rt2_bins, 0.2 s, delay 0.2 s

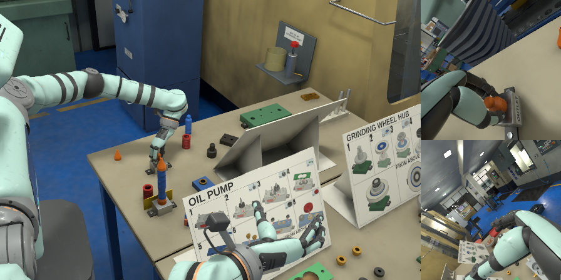R 455 -358 1327, 58 81 -7, 81 -59 -7, 81, tips 13 -10 103, 18 89 104, 3 90 105. L 446 342 908, 0 -2 -100, 73 69 -2, 20, tips 12 -23 104, 20 -55 106, 5 -54 105. Base. Camera 148 -716 1788, 34 74 -59, 92 -38 6

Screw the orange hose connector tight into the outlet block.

0 128 128 128 128 128 128 0 128 128 128 128 128 128 128 128 128 127 128 128 129 128 45 239 128 128 128 128 128 128 128 128 128 128 128 128
